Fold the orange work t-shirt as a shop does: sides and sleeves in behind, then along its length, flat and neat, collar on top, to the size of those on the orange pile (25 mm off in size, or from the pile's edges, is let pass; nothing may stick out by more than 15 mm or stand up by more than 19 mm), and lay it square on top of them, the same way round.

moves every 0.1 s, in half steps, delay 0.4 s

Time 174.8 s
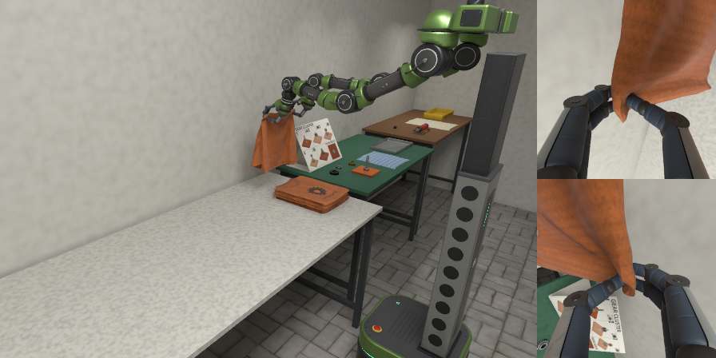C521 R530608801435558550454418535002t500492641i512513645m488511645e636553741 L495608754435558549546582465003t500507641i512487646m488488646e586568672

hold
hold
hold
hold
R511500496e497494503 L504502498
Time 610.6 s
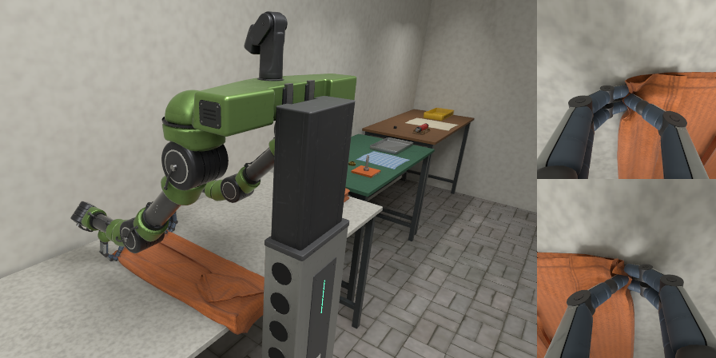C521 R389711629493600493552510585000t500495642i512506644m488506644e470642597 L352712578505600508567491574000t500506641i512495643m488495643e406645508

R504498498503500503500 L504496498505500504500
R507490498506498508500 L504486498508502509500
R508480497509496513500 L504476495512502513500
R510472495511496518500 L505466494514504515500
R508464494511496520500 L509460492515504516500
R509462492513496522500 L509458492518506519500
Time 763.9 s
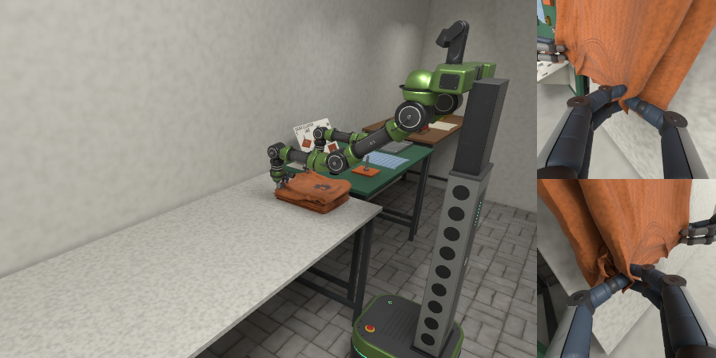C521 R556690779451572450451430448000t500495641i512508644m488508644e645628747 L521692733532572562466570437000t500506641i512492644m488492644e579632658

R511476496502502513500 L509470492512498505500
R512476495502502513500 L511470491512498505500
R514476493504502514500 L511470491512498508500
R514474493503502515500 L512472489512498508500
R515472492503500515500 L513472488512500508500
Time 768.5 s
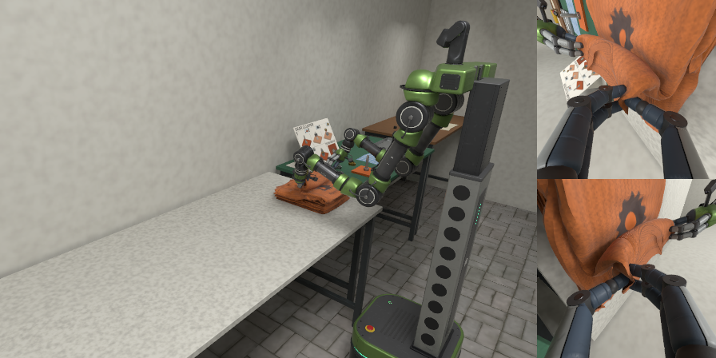C521 R583679762433555450471419450000t500496641i512508644m488508644e678658726 L547679713526555580462581456000t500505641i512493644m488492644e609659633

R505506497494500492500t500515492i500485493m500486494 L507508495494500492500t500485492i500514493m500514493
R503502497t500512494i500487494m500489495 L504502498t500488495i500512495m500512495
R501498496t500507497i500492497m500493497 L503498503t500493498i500508497m500508497
R498496496t500495502i500501500m500502500 L505496504t500504502i500498500m500498500
R497494495t500486504i500509502m500510502 L505496504t500513504i500490502m500490502
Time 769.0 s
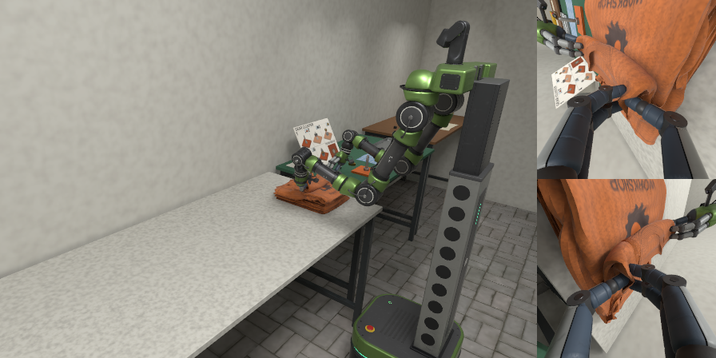C521 R585683760438557447463419455000t500496641i512508644m488508644e677657726 L549683712531558575469581451000t500505641i512493644m488492644e608658634

R498494496t500487504m500508502 L505494504t500512504i500492502m500492502
R498494496t500484503i500513501m500512502 L503494503t500515502i500488501m500488501
Rt500493502i500506501m500505501 L502494501t500506501i500495500m500495500
R501494498t500493500i500507500m500507500 L500494497t500507500i500492500m500492500
R506494502t500497500 L498494493t500503500i500496500m500496500
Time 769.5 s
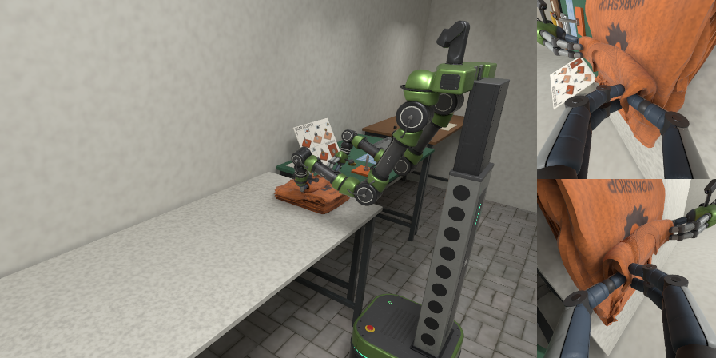C521 R585683759439558446462418456009t500487644i512513646m488513645e677657727 L550683712532558575470581450009t500513644i512487646m488487646e608658634

R509492508t500494500i500506500m500507500 L496492489t500506500i500493500m500493500
R512492513t500497500i500503500m500504500 L492492485t500504500i500496500m500497500
R514492517t500494500i500506500m500506500 L489492482t500506500i500494500m500494500
R516492519t500497500i500504500m500503500 L486492480t500504500m500496500
R516492519t500494500i500506500m500506500 L487492478t500506500i500494500m500494500
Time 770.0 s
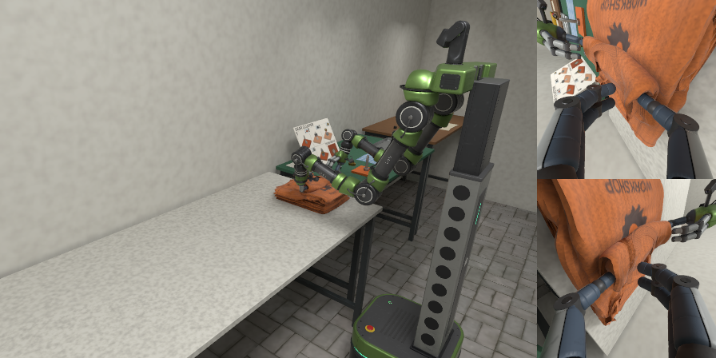C521 R585682760439558446462418456033t500474646i512524647m488524647e676657727 L549682712532558575470581450032t500525645i512476647m488476647e608658634

R514490520t500497500i500503500m500503500 L486490480t500503500i500497500
R512488523501502498500t500495500i500505500m500505500 L482488481497498500500t500505500i500495500m500495500
R506484526502504494500 L476484485496496499500
R498482533502504491500t500495500i500505500m500505500 L467482490493494499500t500505500i500495500m500496500
R489478541502506491500 L459478496491494498500m500496500
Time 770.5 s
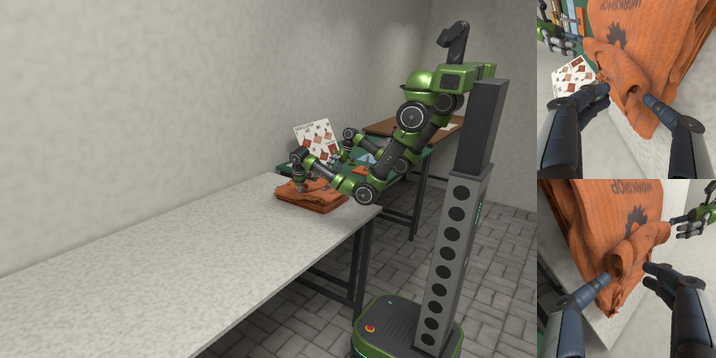C521 R588680764439558446462418456047t500467646i512531647m488531647e677657729 L546680708532558575470581450047t500533645i512469647m488469647e606658633

R479476548502506491500t500496500i500504500m500505500 L449476501490494499500t500504500i500496500m500496500
R473474553502506491500t500497500i500504500 L442474506490494499500t500504500i500496500m500496500
R469474555501506490500t500496500i500504500m500504500 L440474511490494499500t500504500i500496500m500496500
R464474554501506490500t500496500i500504500m500504500 L440474514490492499500t500503500i500496500m500496500
R462478550502506491500t500496500i500504500m500504500 L443476520490492499500t500503500i500496500m500496500
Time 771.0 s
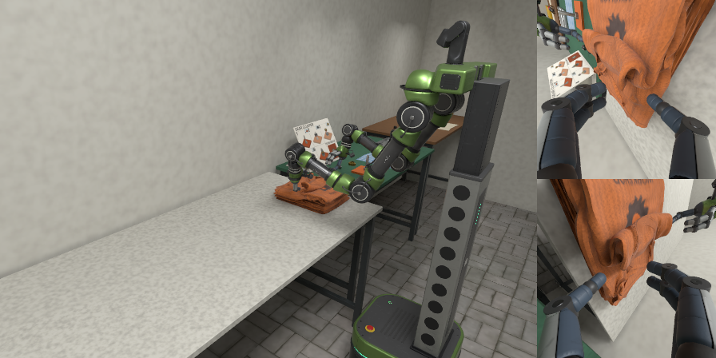C521 R587677771440561449457421456058t500462646i512537647m488537647e673653734 L539677706530561573472579445058t500538645i512463647m488463647e600655636

R461480543502508491500t500496500i500504500m500504500 L448480524492494501500t500504500i500496500m500496500
R459484536504508493500t500496500i500504500m500504500 L454484526492492501500t500504500i500496500m500496500
R458486530504510495500t500496500i500504500m500504500 L458486530494490500500t500504500i500496500m500496500
R457488526504510495500t500497500i500504500 L463488534496490502500t500503500m500496500
R453488523504512495500t500496500i500504500m500504500 L464488535496490502500t500504500i500496500m500496500
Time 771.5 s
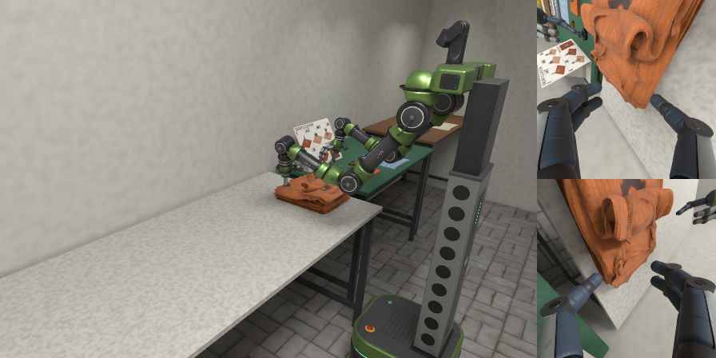C521 R580673782442565451451424458068t500457646i512542647m488542647e665646742 L527673709527566570475575439068t500543645i512458647m488458647e590649641

R450490521504512495500 L466490539496490502500
R447490518503512497500t500496500i500504500m500505500 L466490542496488502500t500504500i500496500m500496500
R446492514503510497500 L469492548496488502500t500503500i500497500
R443492511503510497500t500496500i500505500m500504500 L470492550495488503500t500504500i500496500m500496500
R441494510504510495500m500503500 L471494555495488503500m500497500
